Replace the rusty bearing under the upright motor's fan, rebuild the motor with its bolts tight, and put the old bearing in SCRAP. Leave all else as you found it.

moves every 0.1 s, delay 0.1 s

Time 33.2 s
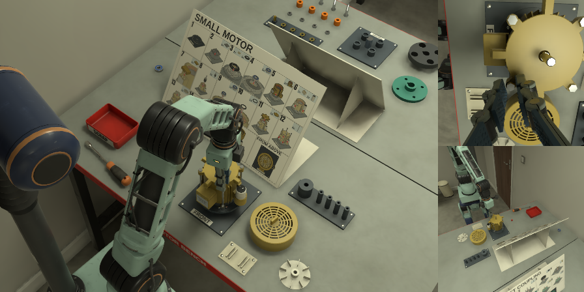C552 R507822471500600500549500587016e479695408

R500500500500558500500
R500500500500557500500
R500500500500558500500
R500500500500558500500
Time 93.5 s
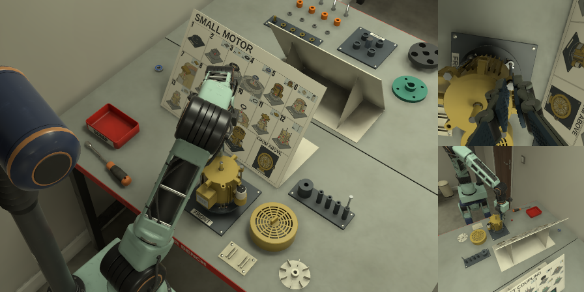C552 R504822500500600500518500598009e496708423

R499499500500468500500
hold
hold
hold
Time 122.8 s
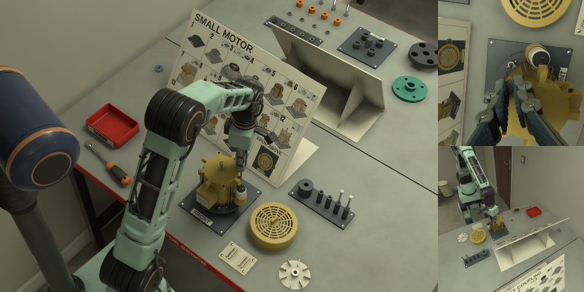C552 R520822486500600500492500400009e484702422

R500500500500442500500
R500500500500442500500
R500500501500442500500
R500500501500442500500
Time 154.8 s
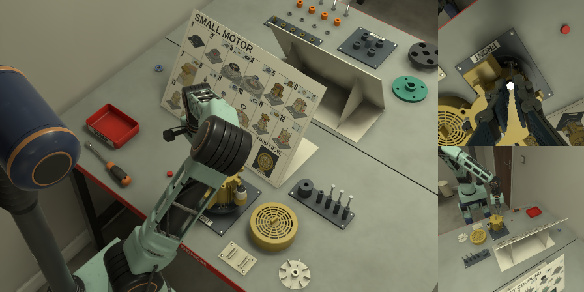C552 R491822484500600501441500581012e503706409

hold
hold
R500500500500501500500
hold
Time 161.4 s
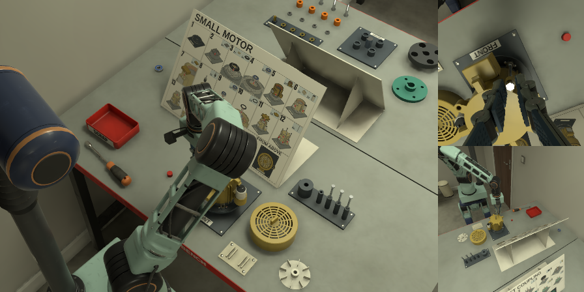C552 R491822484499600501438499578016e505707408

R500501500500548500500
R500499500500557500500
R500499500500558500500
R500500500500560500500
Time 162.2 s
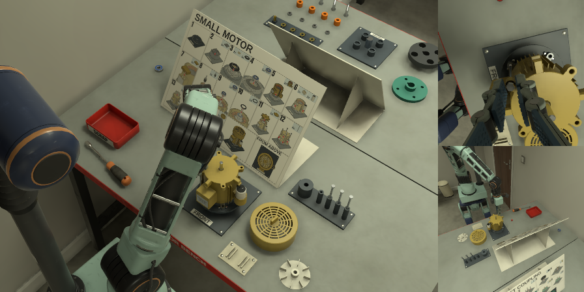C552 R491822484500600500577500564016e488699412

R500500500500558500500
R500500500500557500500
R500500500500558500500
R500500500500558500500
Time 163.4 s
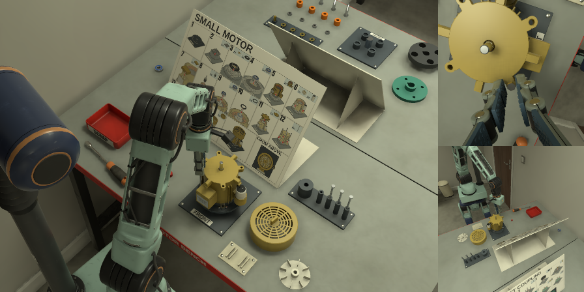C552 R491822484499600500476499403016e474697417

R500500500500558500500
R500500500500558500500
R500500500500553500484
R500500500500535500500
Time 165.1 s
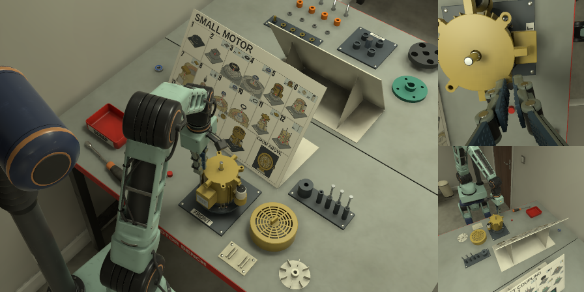C552 R491822484500600500462500407009e473697416

R501499500499441500500
R501499501500440500500
R501499501500441500500
R501499501500441500500
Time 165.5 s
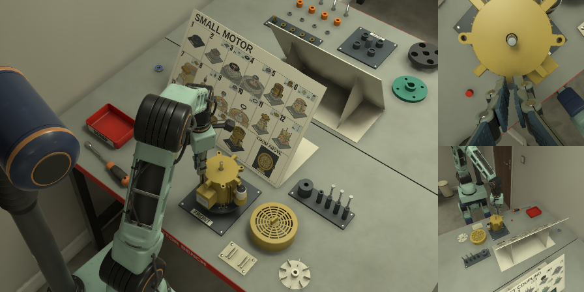C552 R491822484499600500547500412009e477697415

R501499501500441500500
R501499501500440500500e515502496
R500499502500440500500
R500499502500442500500
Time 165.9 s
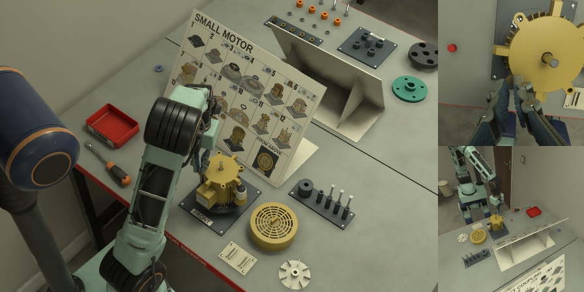C552 R491822484500600499598500481009e483698414

R500499502500441500500
R500499502500441500500
R500499501500440500500
R499498501500441501500e519506494
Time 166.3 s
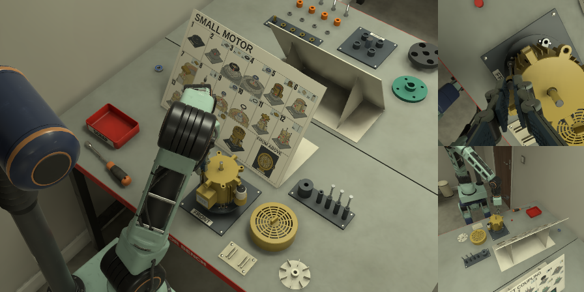C552 R491822484500600499578500563009e488699412

R499498501500441501500
R499498501500440501500
R499498501500444500500
R499499500500466500500
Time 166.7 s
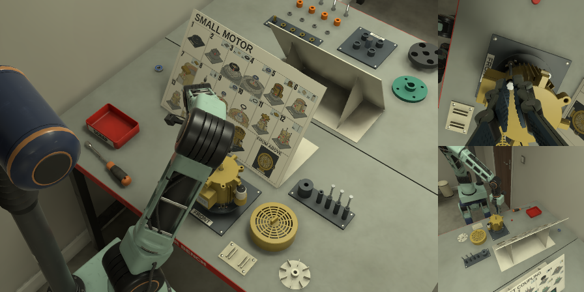C552 R491822484500600500500500600009e497702410

R499501500500487500500
hold
hold
R499494500500515500500
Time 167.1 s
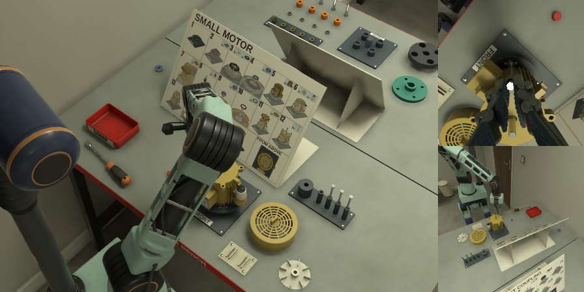C552 R491822484500600500470500595009e499704410

R499488500500531501500
R500482500500543500500
R500480500500550500500
R500479500500554500500e478489494
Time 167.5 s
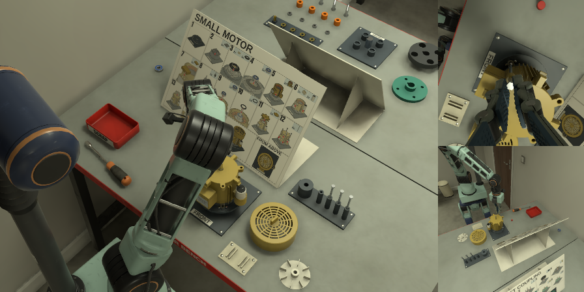C552 R491816484500600500519500598009e491699408

R500479500500553500500e481491494
R500479500500553500500
R500479500500553500500
R500480500500554500500
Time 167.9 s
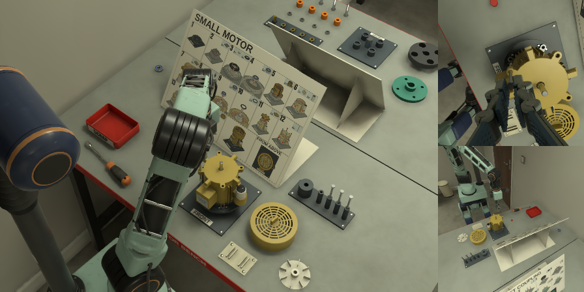C552 R491807484500600500584500555009e482695405

R500479500500554500500
R500480500500553500500
R500479500500554500500
R501479500500555500500
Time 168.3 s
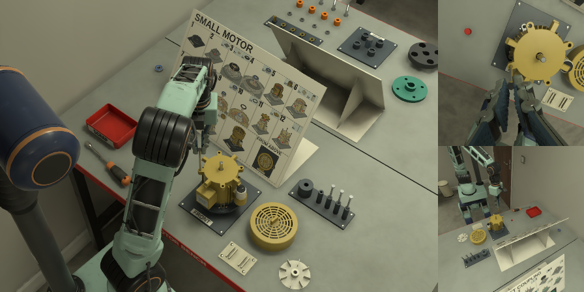C552 R491797484499600500597501477009e475693403

R501480500500553500500
R500480500500553500500
R499481500500550500500
R500488500500531500500
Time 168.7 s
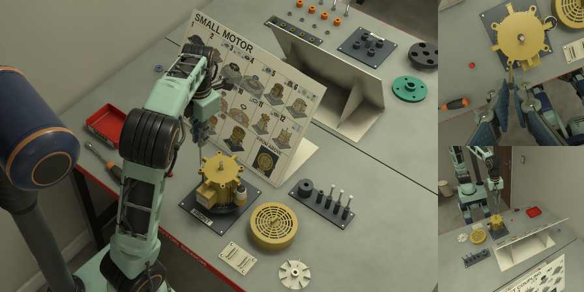C552 R491789484499600500559501419009e472692402

hold
hold
hold
R513495500500504500500
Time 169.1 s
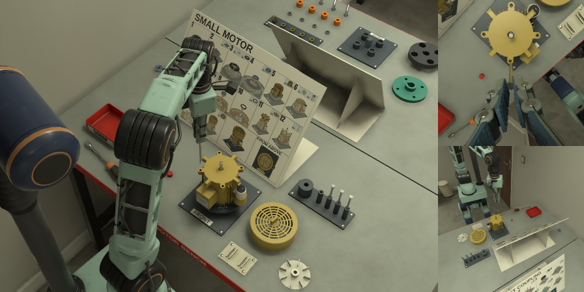C552 R491786484499600500535500406009e470691401

R529491500500509500500
R546493499500513500500
R557496499500515500500
R563498499500516500500
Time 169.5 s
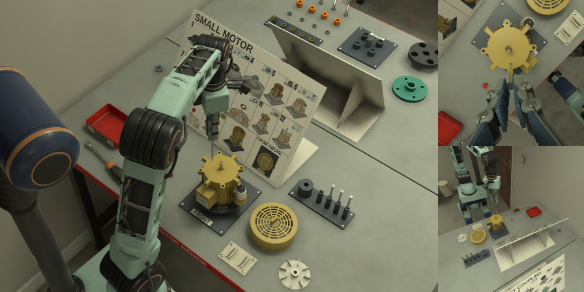C552 R502784484499600500524500403009e474692402

R564500499500516499500
R564500498500516499500e531513511
R562500498500515499500
R564500499500515499500
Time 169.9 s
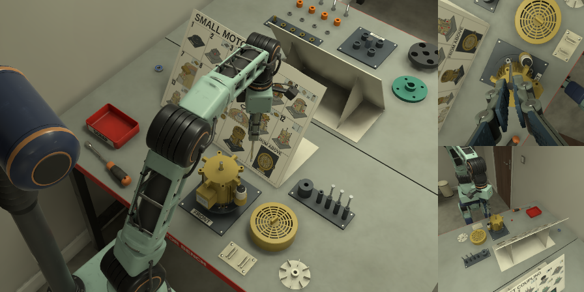C552 R530784483499600500500500400009e486697408

R563501499500515499500
R563504499500516499500
R562509499501518499500
R556521499501519499500
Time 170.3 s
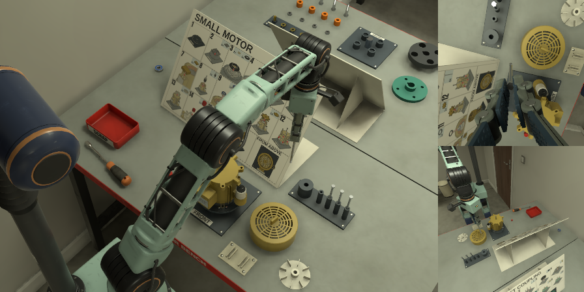C552 R557784482499600499477499403009e501707415

R549534499500520499500
R533548500500520499500
R520555501500518498500
R508549501501514498500
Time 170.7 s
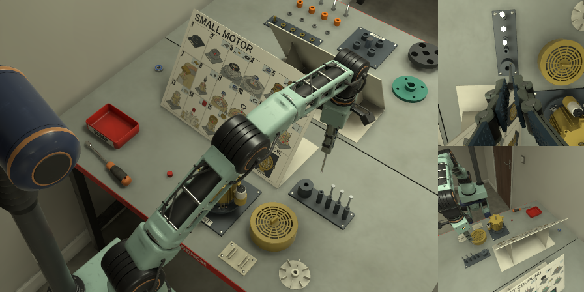C552 R578798481498600499449498414009e514721422

R501537501501510499500
R499521500
R499508501500502500500
R499500500
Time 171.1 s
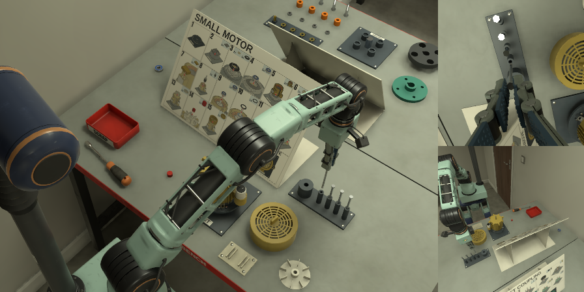C552 R580815482500600500437500423009e516725424

R499499500500500500500
hold
R500500500
R500505500
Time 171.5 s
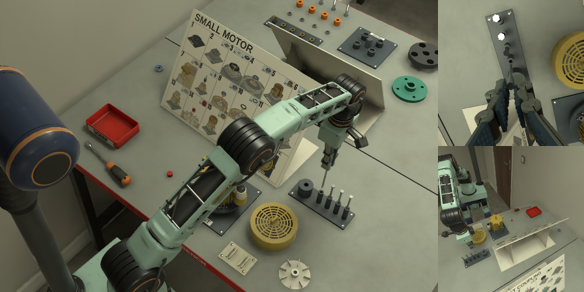C552 R580815482500600500436500423009e516724424

R501513500e504504499
R501516500e505505499
R501513500
R500507500
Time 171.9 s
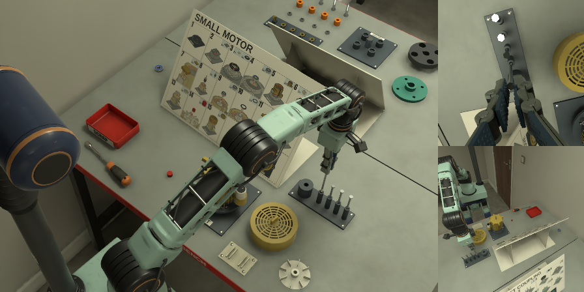C552 R580820482500600500436499423009e518726424

R499503500
hold
R500500500
hold
R500505500
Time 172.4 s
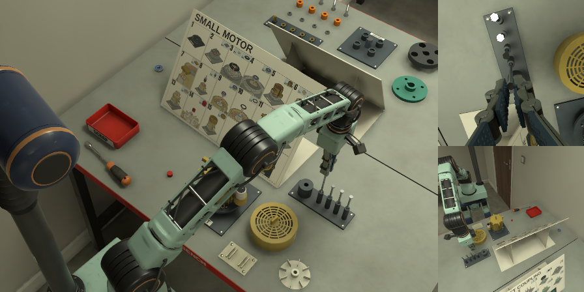C552 R580821482500600500436500423009e518726424

R500515500
R500522500
R500524500
R500520500
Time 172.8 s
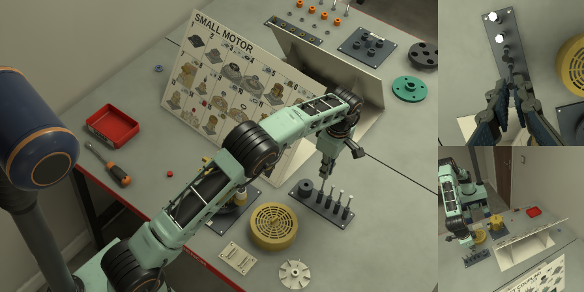C552 R580827481500600500436499423009e519728425

R500517500
R500510500
hold
R500503500
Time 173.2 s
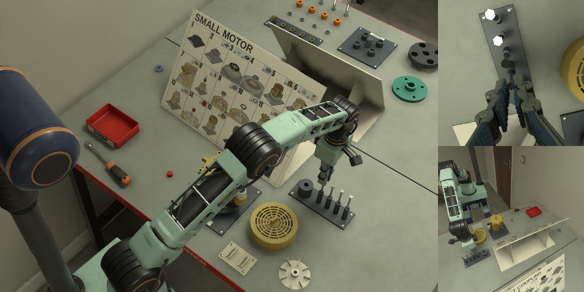C552 R580834481500600500436500423009e520731426

hold
hold
R500501500
R500500500500500500511
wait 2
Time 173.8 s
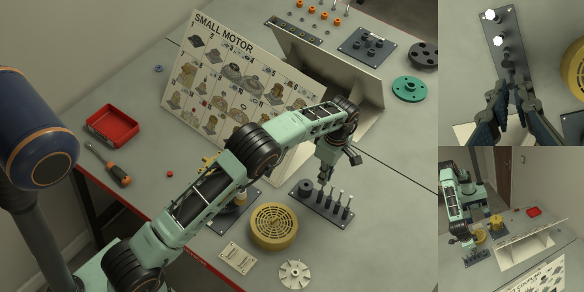C552 R580834481500600500436500423014e520731426

hold
R500499500
R500493500
R499484500500497500540
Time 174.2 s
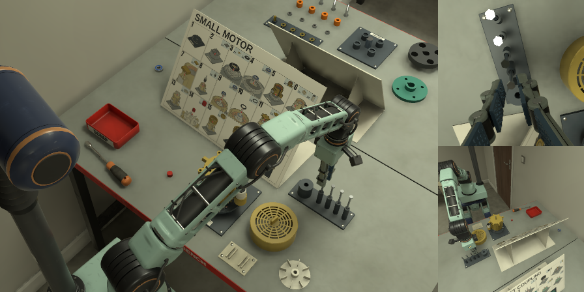C552 R580833481500600500436500423020e520730425

R496466501500485500540
R490451500500472500540
R478448500500463500540
R464454501500458500540
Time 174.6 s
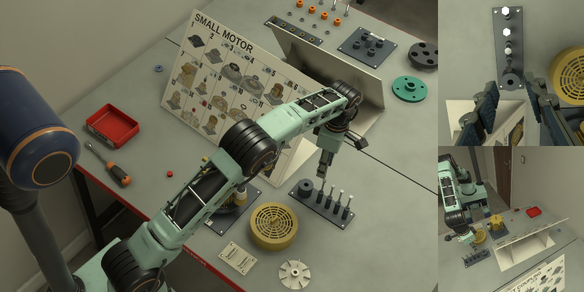C552 R577817482500600500461500408044e517724422

R452468503499459500540e477469481
R443481503499460500540
R439492503499463501537
R438498502499467501500
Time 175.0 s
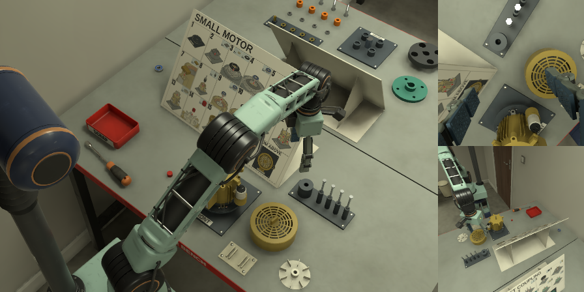C552 R556805483501600500521500402101e507710414

R436500503500468501500
R437501503500468501500
R437502503499467501500
R439505503499466501500
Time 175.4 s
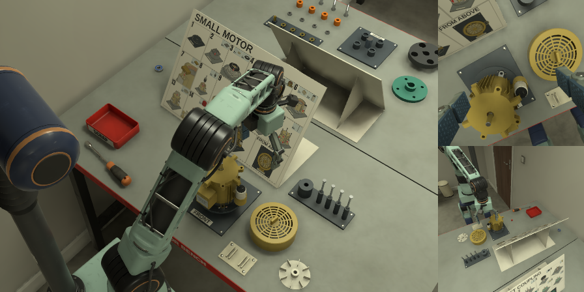C552 R528804484501600500565500424116e495701409

R445514502499464501500
R455523502500466501500
R472530501500478501500
R490530500500492501500e513509509
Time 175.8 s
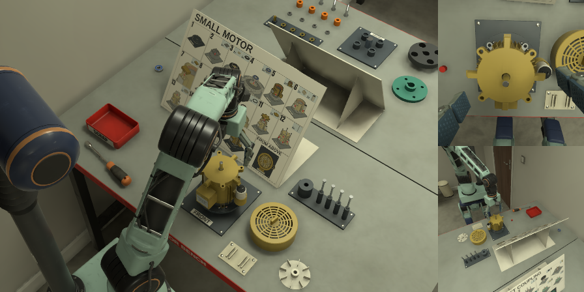C552 R507811485500600500594500465116e489698409

R499527500
R501523500
R500521500
R500518501500500500460
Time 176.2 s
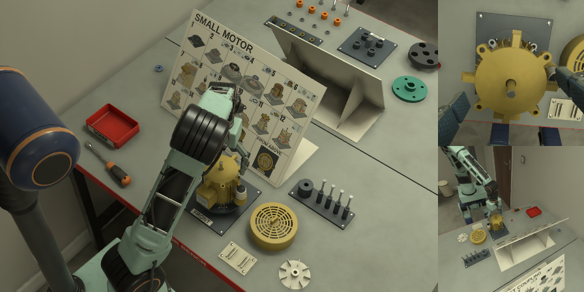C552 R506823485500600500594500467117e494702413

R500511500500500500460
R500503500500500500460
R500500499500500500460
R500500500500500500460
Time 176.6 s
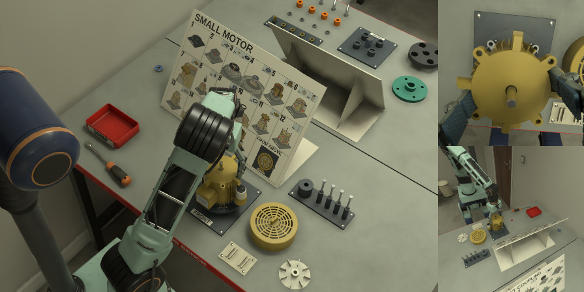C552 R506827485500600500595500467100e495704415

R500500500500500500490
R500500500500500500490
R500500500500500500490
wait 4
R500487500
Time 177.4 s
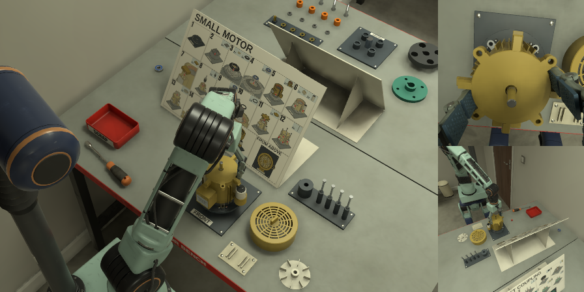C552 R506827485500600500595500467099e495704415

R500474500
R500466500
R498466502
R490465513500497500500
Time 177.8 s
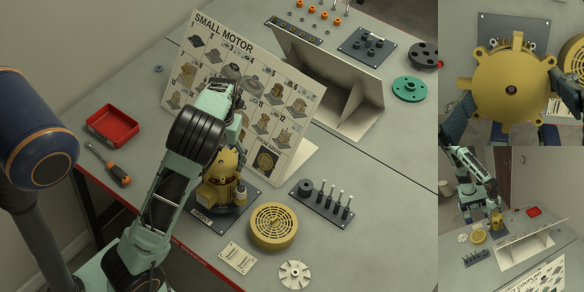C552 R505816485500600500595500467099e492701411

R479469525500495500500
R468479538500493500500
R461489547500493500500
R458496551500493500500
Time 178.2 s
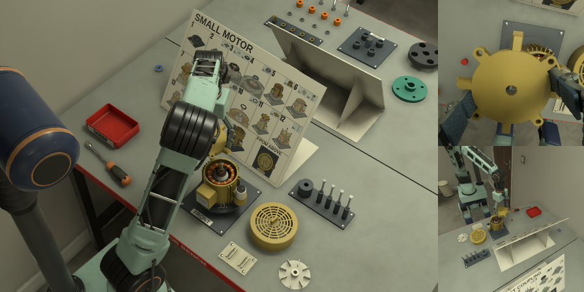C552 R495805497500600500597500475099e488700414

R458499551500493500500e499523542
R458501551501494500500e496526543
R459503550502494500500
R459511548501494501500
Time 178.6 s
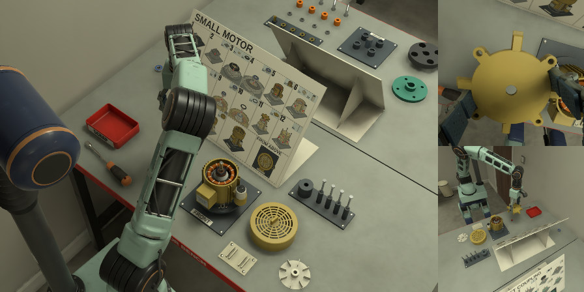C552 R477805519500600499599500484099e487710433

R463523544501494500500
R472540535501496500500
R479553525502497500500
R490561513
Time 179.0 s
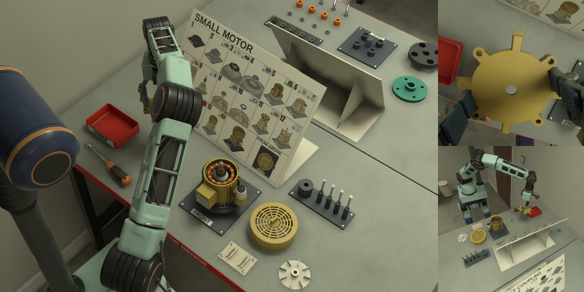C552 R461822537500600498600499492099e479729454

R497563505
R501565500e507528514
R501563500
R501553499
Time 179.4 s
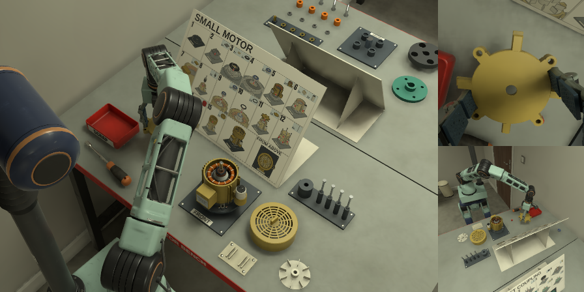C552 R460849539501600499600499493099e480742461

R501539499
R501523499
R501512500
R500507500
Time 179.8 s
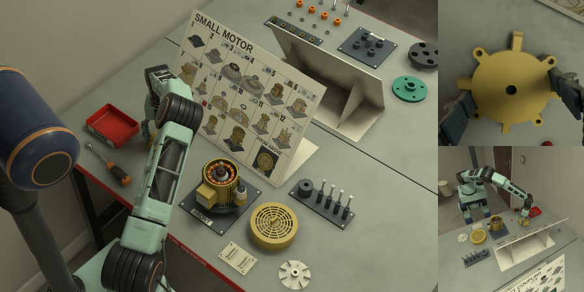C552 R461861538501600499600499493099e480747463

R500506500
R500504500
hold
hold
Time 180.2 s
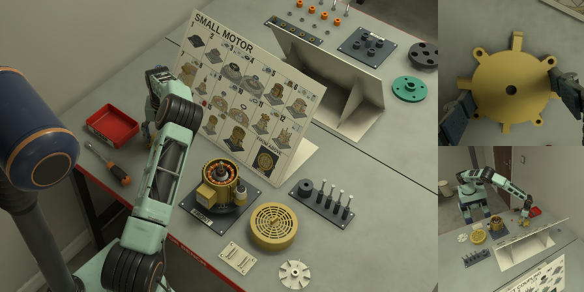C552 R461863538501600500600499493099e480749464

R500501500
R500500500500499500517
hold
R500500500500500500500
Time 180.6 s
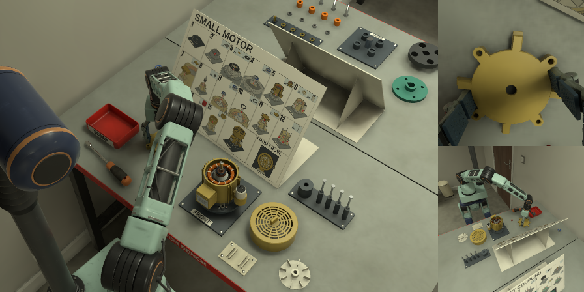C552 R461863538501600500600499493101e480748464

hold
hold
hold
R500498500
R500489500
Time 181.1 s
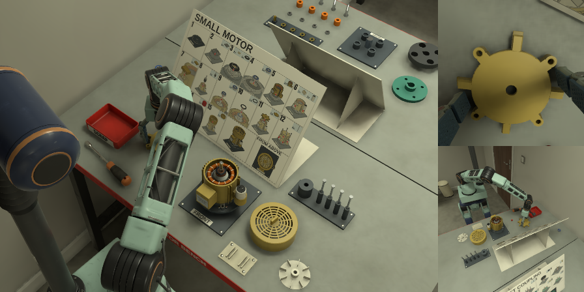C552 R461862538501600500600499493117e480748464

R500476500500500500460
R500459500500500500460
R500447499499500500460
R500440500499500500460
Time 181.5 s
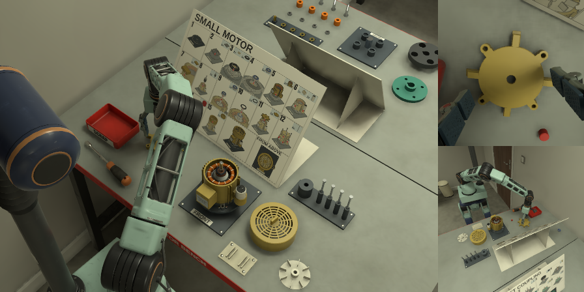C552 R460846539501600500600499493093e480739460

R501439499500500500460e501475486
R503439496500501500463
R508440491499502500500
R515447482499504500500
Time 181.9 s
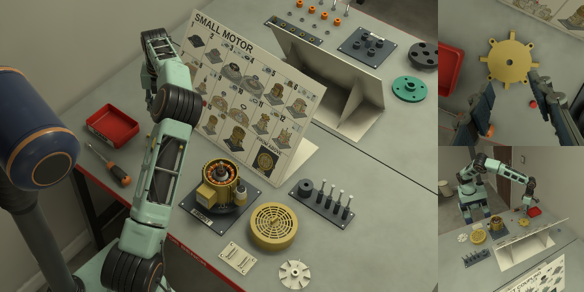C552 R461823537500600500600500492043e480730455

R524455472499506500500
R532470462499508500500
R538483456500509501500
R540493453499509501500e516472457
